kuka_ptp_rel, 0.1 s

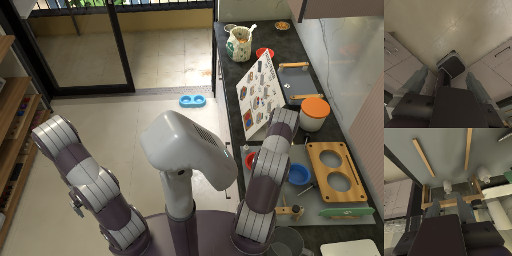R joints 24 48 26 88 -16 53 -8, 287 -343 113, -60 3 -80, -4 -100 0, 42. L joints 45 20 13 137 0 10 -6, 240 369 207, 0 0 -100, 64 -77 0, 94. Torso joints 853. Base. Camera -285 -31 1260, 64 1 -77, -3 -100 -4

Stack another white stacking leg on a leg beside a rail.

R: PTP_REL {A1 0.03, A2 0.12, A3 0.02, A4 -0.12, A5 -0.03, A6 -0.02, A7 0.00}
